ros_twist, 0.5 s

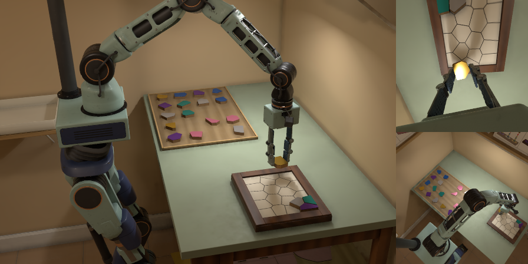R 564 -200 91, 0 0 -100, -98 -18 0, 43. Base. Camera 61 -1492 907, 16 87 -47, 98 -20 -3

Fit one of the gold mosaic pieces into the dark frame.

twist: {linear: {x: 0.048, y: -0.215, z: -0.025}, angular: {x: -0.01, y: 0.00, z: -0.32}}
gripper: {position: 0.038}
cmd_vel: {linear: {x: 0.000, y: 0.000}, angular: {z: 0.000}}
